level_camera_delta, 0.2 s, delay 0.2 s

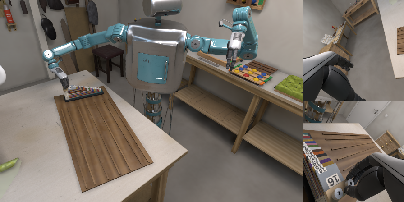R -557 807 1233, 0 100 0, 78 0 -63, 11, tips 15 33 124, 24 59 125, 7 59 125. L 396 426 930, 0 100 0, 23 0 97, 96, tips 15 12 123, 21 -106 124, 4 -106 125. Base. Camera 937, 3 59 81, 100 -5 0

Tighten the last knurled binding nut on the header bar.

R500500500500593500489t502512496i499494498m500496498 L500500500 B500500500
